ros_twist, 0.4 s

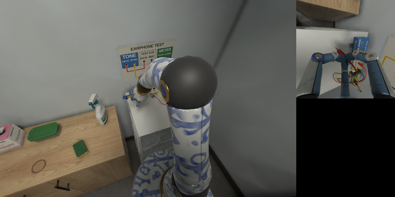R 528 120 120, 42 15 -90, 89 -29 36, 1, tips 0 -8 130, 9 2 133, -8 2 133. Base. Head -9 48. Camera 18 139 693, 66 -10 -74, -16 -99 0

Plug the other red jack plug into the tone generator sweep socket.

twist: {linear: {x: 0.145, y: 0.040, z: -0.009}, angular: {x: -0.30, y: -0.60, z: 0.23}}
gripper: {position: 0.000}
thumb: {thumb_x: 0.000, thumb_y: 0.000, thumb_z: 0.000}
index: {index_x: 0.000, index_y: 0.000, index_z: 0.000}
middle: {middle_x: 0.000, middle_y: 0.000, middle_z: 0.000}
cmd_vel: {linear: {x: 0.000, y: 0.000}, angular: {z: 0.000}}
head: {pan: 0.00, tilt: 0.00}
